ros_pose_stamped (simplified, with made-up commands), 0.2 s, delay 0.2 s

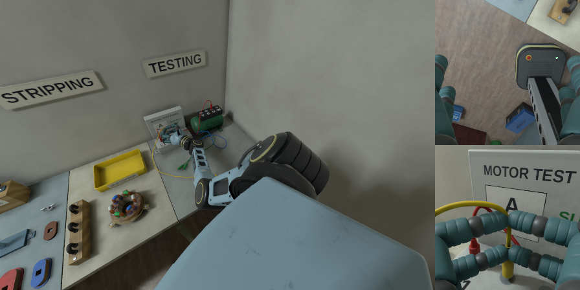R 651 -391 121, 100 -2 4, -2 -100 3, 0, tips 19 -6 108, 19 8 108, -19 8 108, -19 -6 108. L 473 310 291, 0 0 -100, 0 -100 0, 112, tips 19 66 131, 19 -66 131, -19 -66 131, -19 66 131. Base. Head -57 49. Camera 95 -63 663, 36 -55 -76, -84 -55 0
right_pose: {position: {x: 0.6505, y: -0.3911, z: 0.1210}, orientation: {x: 0.694, y: 0.006, z: 0.719, w: 0.017}}
right_gripper: {position: 0.0000}
right_thumb: {thumb_x: 0.0186, thumb_y: -0.0064, thumb_z: 0.1083}
right_index: {index_x: 0.0186, index_y: 0.0078, index_z: 0.1085}
right_middle: {middle_x: -0.0186, middle_y: 0.0077, middle_z: 0.1077}
right_ring: {ring_x: -0.0186, ring_y: -0.0062, ring_z: 0.1079}
left_pose: {position: {x: 0.4734, y: 0.3100, z: 0.2909}, orientation: {x: 1.000, y: 0.000, z: -0.001, w: 0.001}}
left_gripper: {position: 0.1117}
left_thumb: {thumb_x: 0.0186, thumb_y: 0.0661, thumb_z: 0.1310}
left_index: {index_x: 0.0186, index_y: -0.0661, index_z: 0.1310}
left_middle: {middle_x: -0.0186, middle_y: -0.0661, middle_z: 0.1310}
left_ring: {ring_x: -0.0186, ring_y: 0.0661, ring_z: 0.1310}
base: {forward: 0.0000, left: 0.0000, turn_left: 0.000}
head: {pan: -0.992, tilt: 0.858}

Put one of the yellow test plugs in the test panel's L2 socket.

right_pose: {position: {x: 0.6512, y: -0.3907, z: 0.1032}, orientation: {x: 0.695, y: 0.005, z: 0.719, w: 0.016}}
right_thumb: {thumb_x: 0.0185, thumb_y: 0.0019, thumb_z: 0.1019}
right_index: {index_x: 0.0186, index_y: -0.0050, index_z: 0.0978}
right_middle: {middle_x: -0.0186, middle_y: -0.0043, middle_z: 0.0984}
right_ring: {ring_x: -0.0186, ring_y: 0.0053, ring_z: 0.0981}
left_pose: {position: {x: 0.4733, y: 0.3101, z: 0.2910}, orientation: {x: 1.000, y: 0.000, z: -0.001, w: 0.001}}
base: {forward: -0.0001, left: -0.0001, turn_left: 0.000}
